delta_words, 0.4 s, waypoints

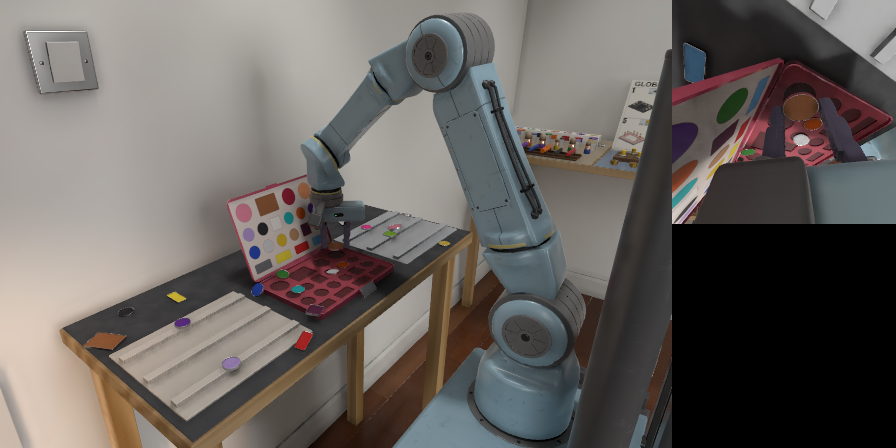R -23 402 875, 0 100 0, 100 0 2, 35. Camera 441, 0 38 92, 100 1 0

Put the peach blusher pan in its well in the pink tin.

R down 17 tipaway 0 close 2
